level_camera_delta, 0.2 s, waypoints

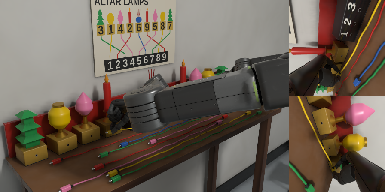R 423 415 1422, 38 76 52, -76 -7 65, 1, tips 15 35 124, 16 58 125, 6 45 63, -10 41 57, -22 41 51. L -113 416 941, -52 77 -38, 60 0 -80, 0, tips 11 -37 124, 17 -57 126, 7 -45 63, -10 -41 56, -22 -41 51. Base. Camera 469, 0 30 95, 100 1 0

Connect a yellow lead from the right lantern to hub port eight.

R513437478500493497499t502512497i502490497m500500500r500501499l500500500 L532436493500508500500t505487496i501514495m500500500r500498499l500499499 B500500500
